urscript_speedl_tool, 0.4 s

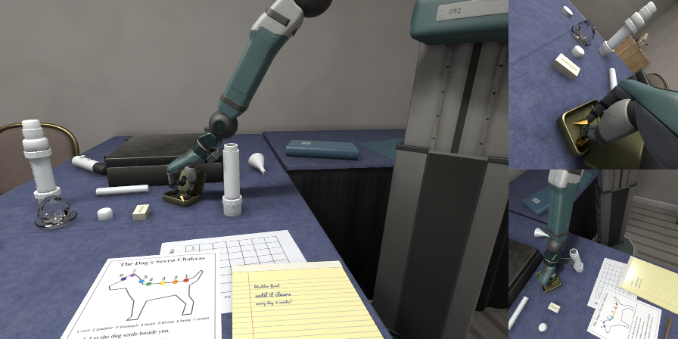R -204 315 745, -5 100 7, -99 -5 9, 1, tips 15 35 125, 16 58 126, 6 44 71. Camera 335, 0 31 95, 100 0 0

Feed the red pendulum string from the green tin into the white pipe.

speedl(in_tool([-0.002, 0.002, -0.020, 0.00, 0.00, 0.00]), a=5)
rq_move(255)
set_thumb([0.002, 0.004, -0.002])
set_index([0.001, -0.004, -0.001])
set_middle([0.000, 0.000, -0.003])
